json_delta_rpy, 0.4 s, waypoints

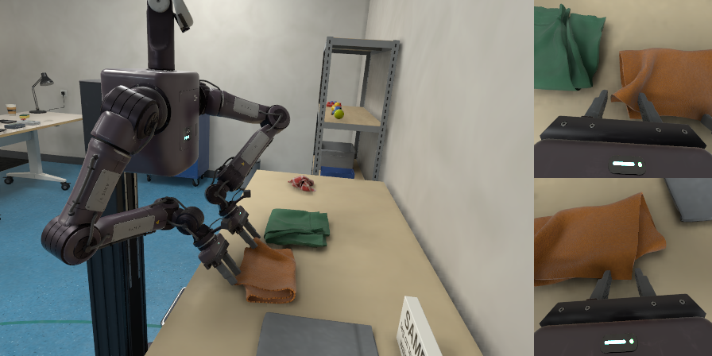R 294 -75 822, 64 0 -76, -1 -100 0, 42. L 322 119 843, 68 -1 -73, -1 -100 0, 55. Base. Camera 477 -1002 1417, -11 95 -29, 99 13 6

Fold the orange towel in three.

{"right": {"position": {"x": -0.6, "y": -0.5, "z": -0.4}}, "left": {"position": {"x": -0.5, "y": -0.2, "z": 0.2}, "grip": 0.38}, "base": {"forward": -0.1, "left": 0.0, "turn_left": 0.0}}
